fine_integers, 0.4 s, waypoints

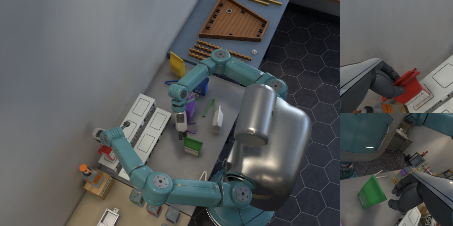R 390 14 218, 1 -1 -100, -44 90 -1, 19, tips 15 31 124, 21 63 125, 4 67 125. L 675 228 295, 0 -2 -100, -100 1 0, 13, tips 15 -31 125, 21 -59 126, 4 -60 126. Base. Camera 98 562 1641, 25 -38 -89, -90 -43 -6
38983,1354,21789,-7017,30562,-115,1878,1550,3120,12378,2106,6334,12526,450,6663,12518,67549,22787,29522,22002,-22181,249,1348,1481,-3079,12478,2122,-5900,12607,376,-5953,12567,0,0,0

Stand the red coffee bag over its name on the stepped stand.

40364,-7355,23957,-5284,30977,-137,1862,1553,2883,12435,2109,6460,12558,451,6401,12549,67468,22736,29823,22006,-22180,244,2478,1470,-2412,12468,2126,-6860,12605,375,-6818,12561,-3,-2,3
